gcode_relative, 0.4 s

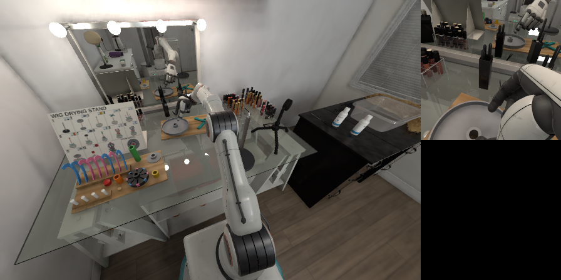R 902 57 102, 0 50 -87, 100 0 0, 31, tips 21 30 176, 21 103 178, 9 62 106, -14 57 94, -30 55 84. Base. Camera 20 128 677, 68 -25 -69, -34 -94 0

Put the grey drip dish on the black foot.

G91 G1 X0.1 Y0.8 Z-32.3 A0.0 B0.0 C0.0 S31.5
